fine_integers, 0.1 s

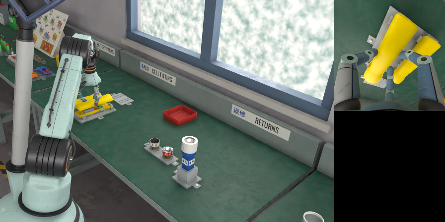R 265 551 74, 0 0 -100, -23 97 0, 50, tips 0 -38 146, 25 18 145, -25 18 145. Base. Camera -163 -933 866, 43 76 -49, 88 -48 4
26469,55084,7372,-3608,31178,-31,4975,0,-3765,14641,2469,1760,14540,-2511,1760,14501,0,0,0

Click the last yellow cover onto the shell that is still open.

26462,55083,7177,-3607,31153,-89,3491,0,-2597,14346,1870,1060,14242,-1908,1131,14242,0,1,0
